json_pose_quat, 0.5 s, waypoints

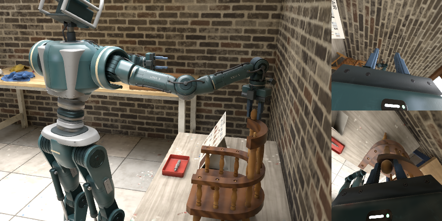R 328 -743 525, 0 0 -100, -24 -97 0, 37. L 659 -71 627, 29 -96 0, 0 0 100, 44. Base. Camera -907 -1137 965, 78 53 -32, 56 -83 0
{"right": {"position": [0.328, -0.743, 0.525], "rotation": [0.001, -0.993, 0.122, 0.002], "gripper": 0.037}, "left": {"position": [0.659, -0.071, 0.627], "rotation": [0.700, 0.699, 0.105, 0.104], "gripper": 0.044}, "base": [0.000, 0.000, 0.000]}

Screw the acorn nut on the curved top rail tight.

{"right": {"position": [0.331, -0.742, 0.526], "rotation": [0.001, -0.895, -0.446, 0.000], "gripper": 0.040}}
